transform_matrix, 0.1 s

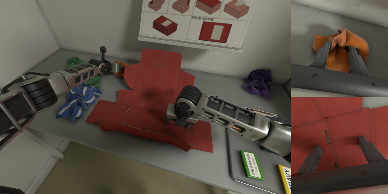R 417 -83 856, 14 -1 -99, -10 -99 0, 80. L 735 278 896, 82 -12 -55, -13 -99 2, 40. Base. Head 9 49. Camera 115 12 1358, 65 10 -75, 15 -99 0
right matrix: 0.985 -0.101 0.137 0.417 -0.101 -0.995 -0.013 -0.083 0.138 -0.001 -0.990 0.856; gripper: 0.080
left matrix: 0.551 -0.131 0.824 0.735 -0.059 -0.991 -0.118 0.278 0.833 0.017 -0.554 0.896; gripper: 0.040
base: 0.000 0.000 0.000
head: 0.150 0.850

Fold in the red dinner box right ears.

right matrix: 0.986 -0.101 0.134 0.417 -0.100 -0.995 -0.010 -0.083 0.135 -0.003 -0.991 0.844
left matrix: 0.552 -0.131 0.823 0.735 -0.059 -0.991 -0.118 0.278 0.832 0.017 -0.555 0.896
head: 0.150 0.849
